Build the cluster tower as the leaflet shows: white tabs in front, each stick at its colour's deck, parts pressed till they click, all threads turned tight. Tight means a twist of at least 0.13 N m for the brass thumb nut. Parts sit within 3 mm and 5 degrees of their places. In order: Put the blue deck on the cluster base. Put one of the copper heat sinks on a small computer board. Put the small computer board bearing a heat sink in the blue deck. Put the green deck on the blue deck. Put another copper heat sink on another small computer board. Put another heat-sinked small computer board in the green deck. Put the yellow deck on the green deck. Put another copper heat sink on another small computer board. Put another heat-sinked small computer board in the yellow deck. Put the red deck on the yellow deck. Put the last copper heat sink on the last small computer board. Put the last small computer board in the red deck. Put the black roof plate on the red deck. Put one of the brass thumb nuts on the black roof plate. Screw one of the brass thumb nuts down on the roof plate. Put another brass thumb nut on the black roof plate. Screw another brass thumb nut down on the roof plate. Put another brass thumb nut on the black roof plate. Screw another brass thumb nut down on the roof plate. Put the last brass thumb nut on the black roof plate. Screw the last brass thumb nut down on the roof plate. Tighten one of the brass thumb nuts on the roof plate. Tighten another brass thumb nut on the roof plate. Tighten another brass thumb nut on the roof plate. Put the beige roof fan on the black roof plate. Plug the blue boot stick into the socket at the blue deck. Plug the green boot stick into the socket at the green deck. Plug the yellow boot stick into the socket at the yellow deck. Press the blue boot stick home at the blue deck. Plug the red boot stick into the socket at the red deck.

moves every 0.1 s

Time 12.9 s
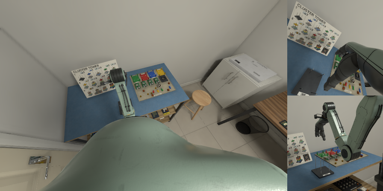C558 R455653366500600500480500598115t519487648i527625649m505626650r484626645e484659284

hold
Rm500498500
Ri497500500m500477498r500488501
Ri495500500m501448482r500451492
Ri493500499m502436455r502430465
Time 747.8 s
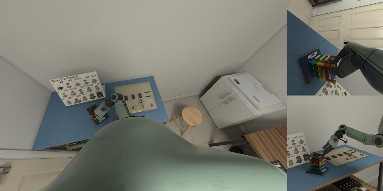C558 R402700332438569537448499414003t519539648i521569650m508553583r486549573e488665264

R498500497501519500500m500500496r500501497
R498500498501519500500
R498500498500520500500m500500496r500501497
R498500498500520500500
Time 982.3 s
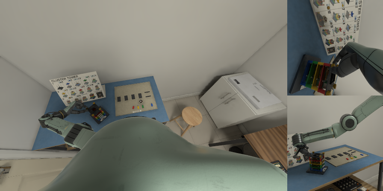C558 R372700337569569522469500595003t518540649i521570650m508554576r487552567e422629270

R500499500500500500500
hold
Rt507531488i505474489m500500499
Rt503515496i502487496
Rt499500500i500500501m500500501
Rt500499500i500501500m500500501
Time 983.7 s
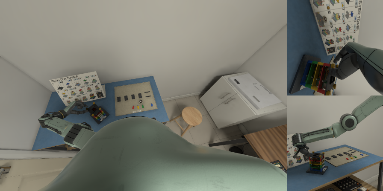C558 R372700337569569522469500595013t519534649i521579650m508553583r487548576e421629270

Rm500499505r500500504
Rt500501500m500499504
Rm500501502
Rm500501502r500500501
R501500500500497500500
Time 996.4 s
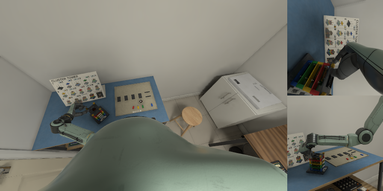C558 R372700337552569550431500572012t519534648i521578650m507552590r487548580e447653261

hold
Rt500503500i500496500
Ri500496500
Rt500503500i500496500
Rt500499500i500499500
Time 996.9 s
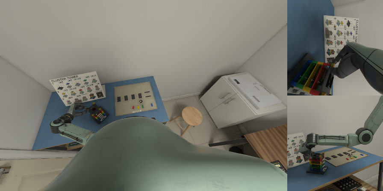C558 R372700337552569550431500572005t519538648i521572650m507552590r487548580e447653261

Rt501511497i502488496m500500498r500500498
Rt502522492i504478491m501500496r500500496
Rt503528489i505472487
R500500501500505500500i505473488m500500496r500500496
R499500501500511500500i504472488m500500496r500500497
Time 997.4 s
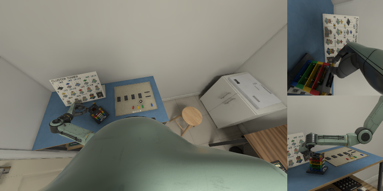C558 R372699337555569547435500576002t520541648i524570650m508553585r487548575e445652262

R498501501499514500500m500500496r500500497
R498501502499515500500m500500496r500501497
R499500502500515500500
R499499502500515500500t506528489i505474489m500500496r500501497
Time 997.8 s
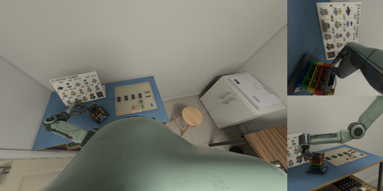C558 R372700337564569534454499589003t518540648i522569649m508553580r487549571e434643265

R499499502500515500500
R499500502499513500500m500501497r500501497
R500499501499510500500
hold
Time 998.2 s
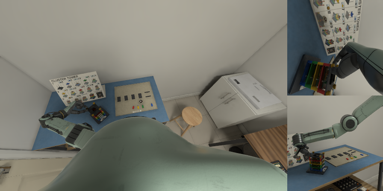C558 R372700337569569522469500595003t518539648i522569649m508554577r486550568e423630270

Ri505475489m500500499r500501499
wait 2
Rt504516495i503486495
Rt500502500i500499500
Rt500499500i500501500
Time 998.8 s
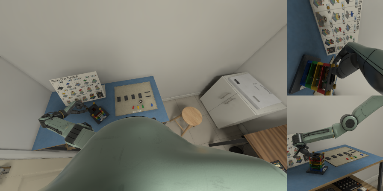C558 R372700337569569522469500595004t518539648i522570650m508554576r486551567e422630270

hold
Rt500500499i500500499
Rt500499500i499500500
Rt500496500i499503500
Ri499503500
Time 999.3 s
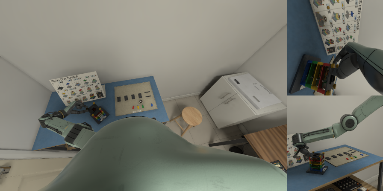C558 R372700337569569522470500595008t518536648i521573650m508554576r486551567e422629270

Rt500498500
Rt501500500i500502500m500501504r500498504
Rm500499505r500497507
Ri500502500m500499509r500497508
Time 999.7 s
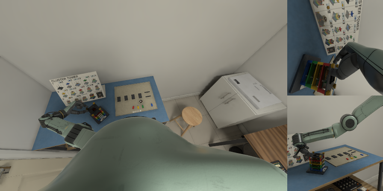C558 R372700337569569522470500595012t518534648i521576650m508554578r487550570e422629270

Rm500500506r500499507
Rm500501505r500500505
Rt501500500m500500503
R500500500500498500500m499500503
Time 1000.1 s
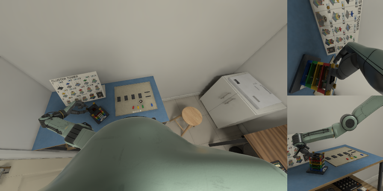C558 R372700337569569522470500595012t519534648i521578650m508553586r487548579e422629270

R500501499500493500500r500500501
R501501498500489500500m500500502
R502500498500486500500
R502500498500484500500
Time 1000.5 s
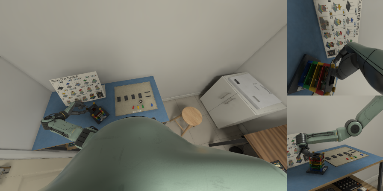C558 R372700337565570532456500590012t519534648i521578650m508553589r487548580e431640267

R502501498501484500500
R502500498501484500500
R502500498500484500500
R502501498500484500500
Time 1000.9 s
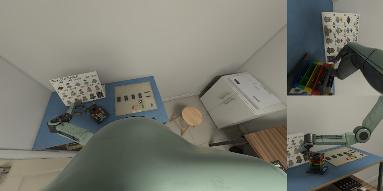C558 R372700337555570547435500576012t519534648i521578650m508553589r487548580e444651262

R503500499500484500500
R503500499500485500500
R502500499501491500500
hold
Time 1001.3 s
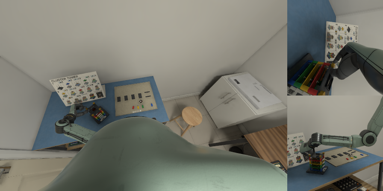C558 R372700337544569557421500561012t519534648i521578650m508553589r487548580e454657260

R499500500500500500500
Ri499501501
Rt500503501i500497501
R501500500i500496500
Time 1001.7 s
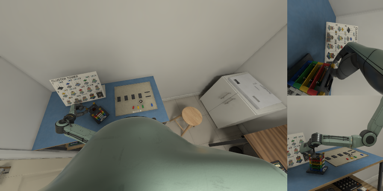C558 R372700337544569557421500561012t519535648i520578651m508553589r487548580e454657260

Rt500504500i501493499
Rt500506500i501494500
hold
Rt500503499i500497499
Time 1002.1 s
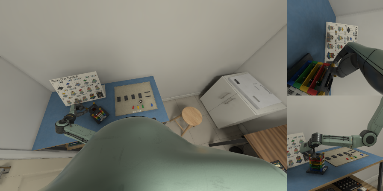C558 R372700337544569557421500561005t519538649i521572651m508553589r487548580e454657260

Rt501515495i502486495m500499498r500501498
Rt503525490i504476489m500500496r500500496
Rt503529488i505472487
Rt504530488i506472487m500500496r500500497
R499500500500506500500i505472488m500500496r500500497
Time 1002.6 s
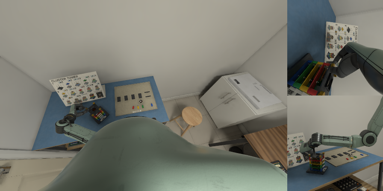C558 R372700337544569557421500561002t519540648i522570649m508553585r487548576e454657260

R498500501500513500500m500500496r500500497
R498500502500516500500m500500496r500501497
R498500502499516500500m500500496r500501497
R498500501499516500500
